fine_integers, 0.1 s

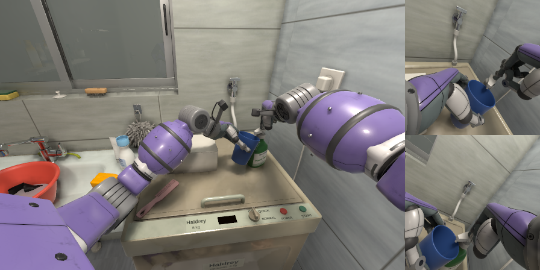R 701 215 1078, 31 22 -93, 80 46 38, 0, tips 21 45 81, 17 49 125, 6 44 74, -10 40 66. L 649 249 1021, 31 -73 -61, -85 -50 17, 62, tips 16 -6 124, 21 -83 125, 4 -82 125, -13 -81 122. Camera 156 55 1340, 69 54 -48, 61 -79 0
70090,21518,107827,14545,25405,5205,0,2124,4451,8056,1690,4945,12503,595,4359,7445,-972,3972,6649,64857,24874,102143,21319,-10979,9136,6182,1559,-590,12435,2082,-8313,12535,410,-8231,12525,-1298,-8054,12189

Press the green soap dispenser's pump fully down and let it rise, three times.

70347,21462,106867,14632,25477,4922,0,2153,4489,8059,1690,4799,12454,586,4339,7485,-974,3972,6640,65062,24949,102070,21317,-10967,9122,4701,1582,-1819,12368,2080,-7722,12468,419,-7831,12453,-1278,-7794,12172
